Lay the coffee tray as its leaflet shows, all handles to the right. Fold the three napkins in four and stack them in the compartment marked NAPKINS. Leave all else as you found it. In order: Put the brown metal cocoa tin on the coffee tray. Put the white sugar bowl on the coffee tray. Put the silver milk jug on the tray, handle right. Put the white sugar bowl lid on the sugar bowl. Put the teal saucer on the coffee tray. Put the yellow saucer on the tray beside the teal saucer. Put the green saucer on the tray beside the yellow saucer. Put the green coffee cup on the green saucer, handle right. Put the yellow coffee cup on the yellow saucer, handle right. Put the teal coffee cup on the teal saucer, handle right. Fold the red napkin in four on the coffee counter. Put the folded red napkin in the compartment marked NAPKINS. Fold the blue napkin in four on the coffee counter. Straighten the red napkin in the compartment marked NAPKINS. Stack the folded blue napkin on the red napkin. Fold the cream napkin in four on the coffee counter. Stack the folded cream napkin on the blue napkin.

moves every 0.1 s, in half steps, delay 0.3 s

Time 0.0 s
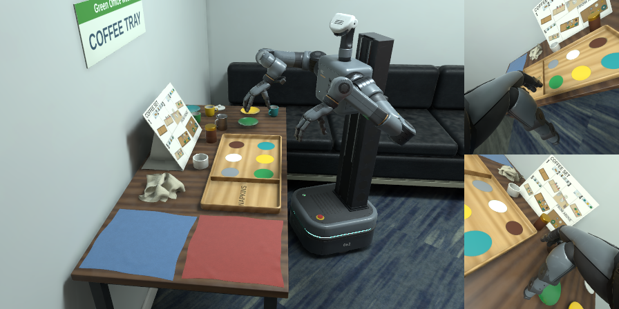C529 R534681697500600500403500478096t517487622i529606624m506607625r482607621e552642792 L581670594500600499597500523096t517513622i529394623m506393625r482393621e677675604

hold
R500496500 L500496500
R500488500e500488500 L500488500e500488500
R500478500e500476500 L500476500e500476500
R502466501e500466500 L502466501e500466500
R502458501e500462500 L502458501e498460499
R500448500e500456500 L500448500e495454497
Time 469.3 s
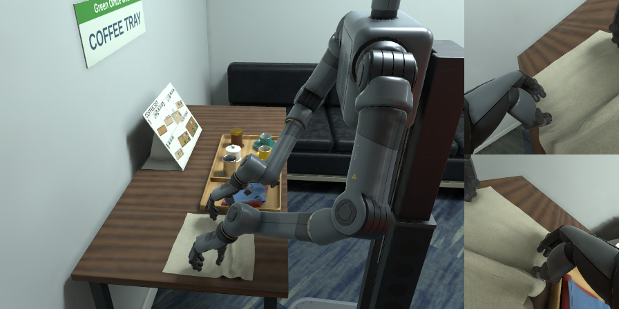C529 R490709515500600495401500514030t517524623i526571624m506572624r485571621e572624574 L482710461501600504599499486036t517479624i526427625m506427624r485427621e565621402

R500502500 L498502500
hold
hold
R500500500
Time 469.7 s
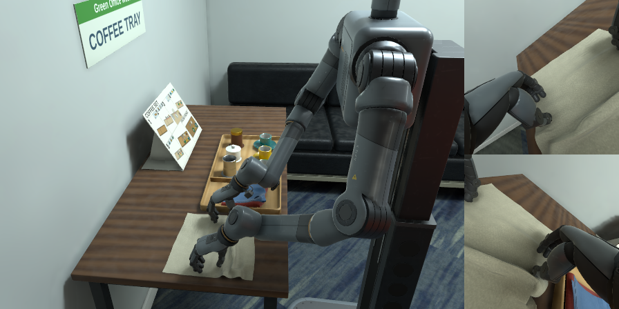C529 R490711515500600495401500514030t517524623i526571625m506570625r485571621e572625572 L482712462500600505599500486036t517479624i526427625m506427624r485427621e565622403

R500502500 L502502500
R500504500 L502504500
R500506500 L500506500
R500506500 L498506500
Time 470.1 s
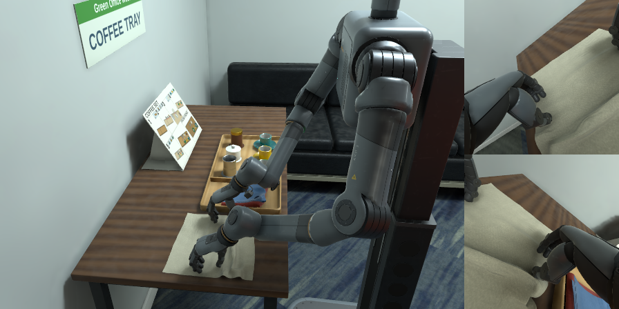C529 R490712515500600495401500514031t517523623i526570624m506570625r485571621e572625572 L482712462500600505599500486036t517479624i526427625m506427624r485427621e565622404

R502506500 L500506502
R502506500 L500506502
R500506500 L502508502
Rm500501500 L502508500
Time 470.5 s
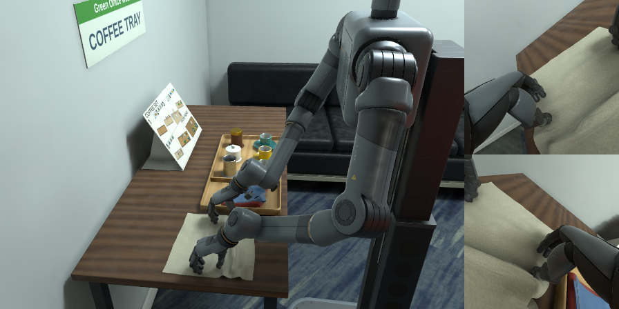C529 R490713515500600495401500514031t517523623i526570624m506570625r485571621e572625572 L482713462500600505599500486036t517479624i526427625m506427624r485427621e565622404

hold
R500506500 Lm500500501
Rm500501501 L500506500t501501500
hold
R500506500t500502500i500499500r500495500 Lm500499501
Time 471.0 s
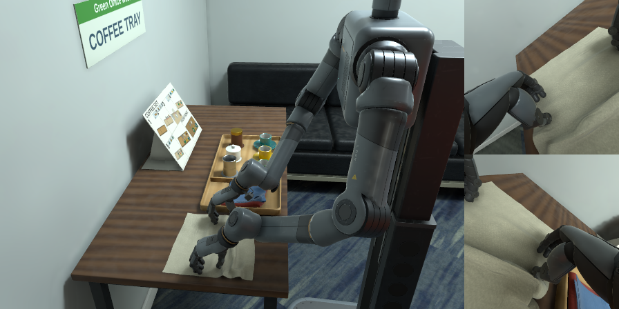C529 R490713515499600495401500514031t517523623i526570624m506570624r485571621e572625571 L482713462500600505599500486036t516479623i526427625m506427624r485427621e565622405

Rt500506499i500497499m500499500
Rt501509499i500495499
Rm500498500r500498500 Lm500498501
Rr500498500
Rt499500500r500498500
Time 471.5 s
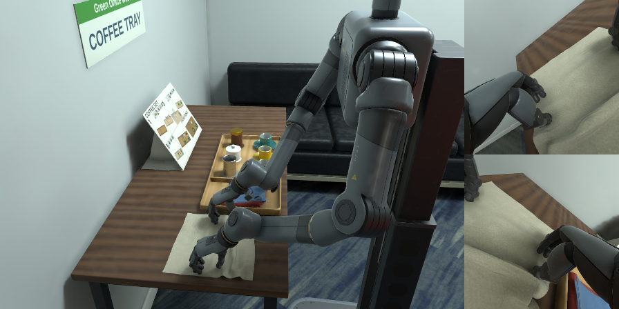C529 R490713515499600495401500514026t517526623i525568624m506570624r486567621e572625571 L482713462500600505599501486036t517480623i526427625m506428624r485427621e565623405

Rt499498501i500500501r500497500 Lm500497501
Rt499500500i500499500m500499500 Lt500496500i500504500m500503501r500505500
R502506500t500504499i500497499m500498500 Lt500495500m500504500
Rt500505499i500497499m500497500r500499500 L502508500i500505500m500505500r501506500
Lt500496500i500505500m500505500r501506500
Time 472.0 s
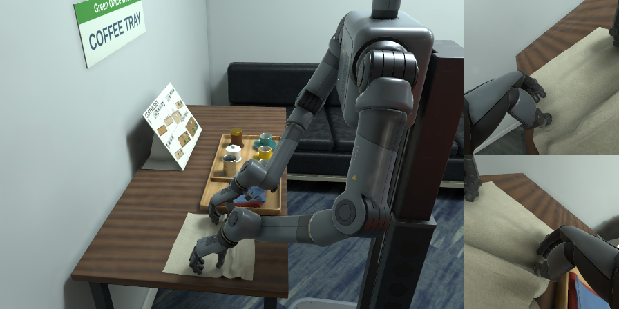C529 R490713515499600495401500514019t517531622i525565624m506568623r486564621e572625571 L482713462500600505599501486036t517480623i526427625m506428624r485427621e565623405

R500506502r500499500 Lt500496500i500505500m500504500r501506500
Rt500502500i500498501m500499501r500498500 L502506498t500496500i500505500m500504500r501506500
R500508500i500498500m500499501 Lt500495500i500505500m500504500r501506500
Ri500498500m500499501 Lt500495500i500505500m500504500r501506500
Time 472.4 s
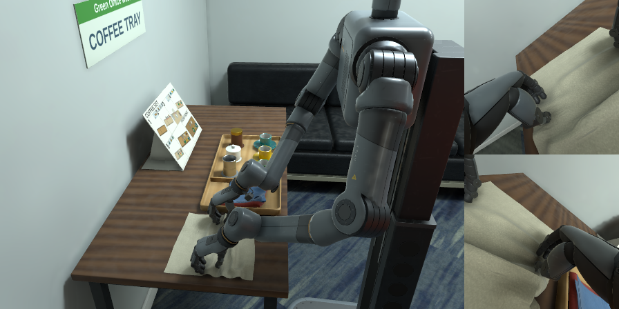C529 R490714515499600495401500514012t517535622i525562623m506565623r486562621e572625571 L482713462500600505599501486027t516476623i525432625m506433624r486434621e565623405

Rt500502500i500498500m500498501r500498500 Lt500495500i500505500m500504500r501506500
R502506502 Lt501494500i500505500m500504501r501506499
Rt500502500i500498500r500498500 L498508498t501494500i500505500m500504501r501506499
R500508502t500502500i500498500m500499501r500498500 Lt500494500i500505500m500505500r501506500
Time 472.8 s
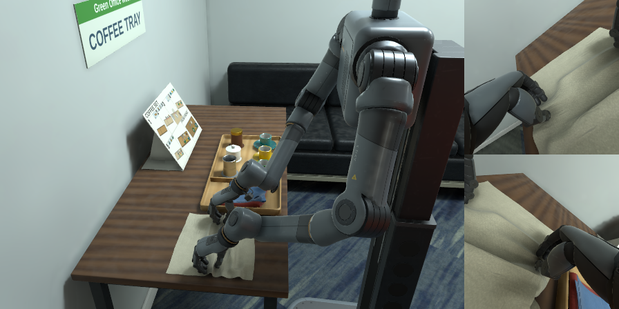C529 R490714515499600495401500514008t517537622i525560623m506563623r486560621e572625571 L482713462500600505599500486018t516472624i525439625m506438624r486441621e565622405

Rt500502500i500498500r500498500 L502506498i499505500m500505500
Rt500502500i500498500m500499501r500498500 Lt500498499i499506500m500501500r500504500
Rt500502499m500499500r500498500 L502508498t500499499i499506499
Rt500503499i500498499m500499500 Lt500496499i500502499m500501500
